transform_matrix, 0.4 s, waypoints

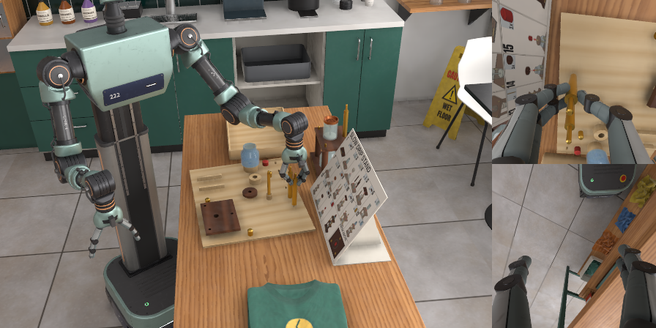R 457 -274 116, 0 0 -100, 0 100 0, 126, tips 0 -75 146, 12 74 147, -12 74 147. L 547 381 127, 1 0 -100, -37 -93 0, 7, tips 0 12 144, 12 -14 146, -12 -11 146. Base. Camera 1753 -603 1230, -70 45 -55, 56 82 -4
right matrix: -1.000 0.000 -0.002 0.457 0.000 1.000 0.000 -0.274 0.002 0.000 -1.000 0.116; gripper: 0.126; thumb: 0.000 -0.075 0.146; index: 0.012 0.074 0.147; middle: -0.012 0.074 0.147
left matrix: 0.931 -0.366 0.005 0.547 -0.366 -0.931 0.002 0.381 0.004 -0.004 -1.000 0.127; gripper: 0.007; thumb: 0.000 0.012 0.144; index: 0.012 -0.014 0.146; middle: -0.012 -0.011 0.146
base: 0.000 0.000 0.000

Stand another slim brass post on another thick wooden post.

right matrix: -1.000 0.000 -0.003 0.457 0.000 1.000 0.001 -0.274 0.003 0.001 -1.000 0.117
left matrix: 0.931 -0.364 0.019 0.540 -0.364 -0.931 0.003 0.398 0.017 -0.010 -1.000 0.176; gripper: 0.000; thumb: 0.000 -0.004 0.137; index: 0.012 -0.001 0.141; middle: -0.012 0.000 0.141
